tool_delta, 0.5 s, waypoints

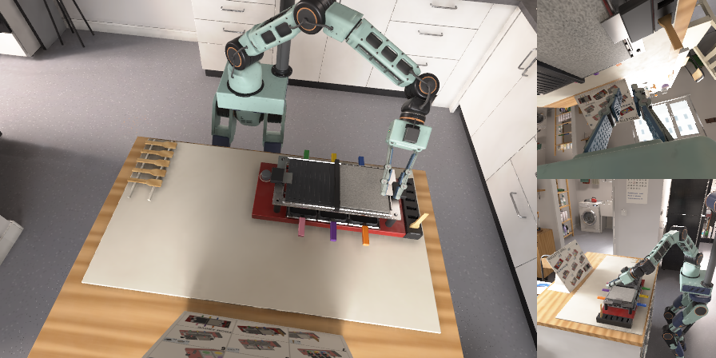R 360 695 459, -24 61 -75, 95 -1 -31, 24. Base. Camera 892, 3 82 57, 100 -4 0

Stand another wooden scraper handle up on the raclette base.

R472300513527543530500
